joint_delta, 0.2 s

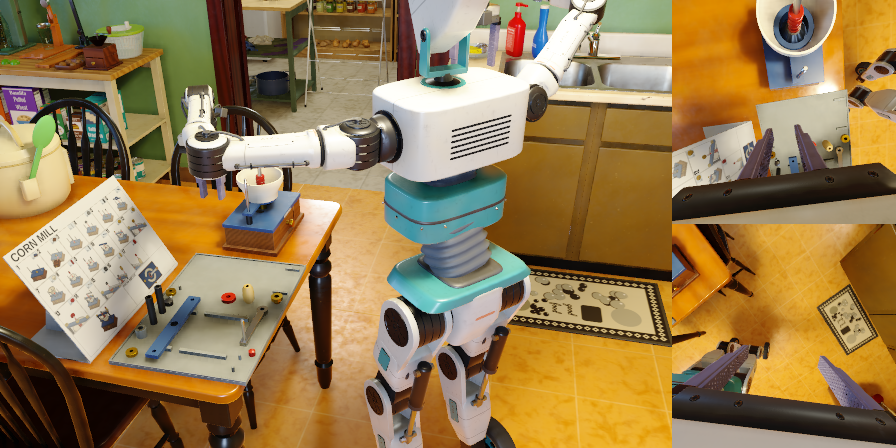R joints -9 128 32 100 -49 100 -152, 364 -355 1215, 0 0 -100, 0 -100 0, 128. L joints 95 74 -90 95 92 -94 -25, 443 443 991, 1 0 -100, -72 -70 0, 39. Torso joints 391. Base. Camera -1022 916 1732, 76 -43 -49, -51 -86 -3

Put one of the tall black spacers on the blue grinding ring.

L473562497501488526438500 B500500500
